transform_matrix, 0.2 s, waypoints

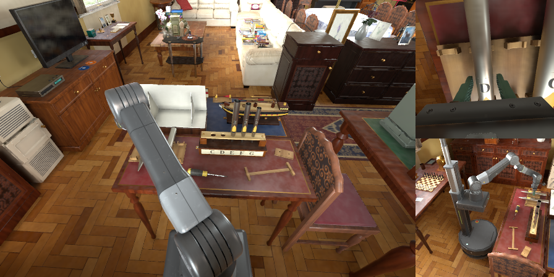R 649 341 35, 0 0 -100, -6 -100 0, 48. Base. Head 0 43. Camera -84 2 796, 73 0 -68, 0 -100 0
matrix: 0.998 -0.061 0.003 0.649 -0.061 -0.998 -0.002 0.341 0.003 0.002 -1.000 0.035; gripper: 0.048
base: 0.000 0.000 0.000
head: 0.000 0.751

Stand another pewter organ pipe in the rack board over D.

matrix: 0.998 -0.060 0.006 0.650 -0.060 -0.998 0.006 0.341 0.005 -0.007 -1.000 0.035; gripper: 0.008
head: -0.004 0.751
